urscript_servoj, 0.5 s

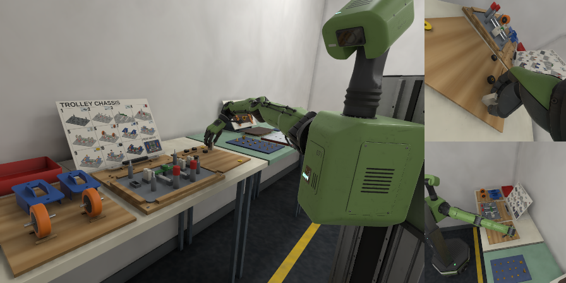R joints -49 102 26 82 53, 349 -716 43, 23 -20 -95, 65 76 0, 27, tips 15 26 124, 24 68 125, 7 68 126, -10 40 66. Torso joints 553. Base. Camera 381 499 383, -3 -97 -26, -100 2 6
servoj([-0.8566, 1.7795, 0.4452, 1.4315, 0.9238])
rq_move(184)
set_thumb([0.015, 0.026, 0.124])
set_index([0.024, 0.068, 0.125])
set_middle([0.007, 0.068, 0.126])
set_ring([-0.010, 0.040, 0.066])
set_torso([0.553])
set_base([0.000, 0.000, 0.0000])

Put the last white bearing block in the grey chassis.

servoj([-0.8566, 1.7799, 0.4446, 1.4327, 0.9241])
rq_move(221)
set_thumb([0.015, 0.032, 0.125])
set_index([0.024, 0.059, 0.125])
set_middle([0.007, 0.057, 0.126])
set_base([0.000, 0.000, 0.0001])
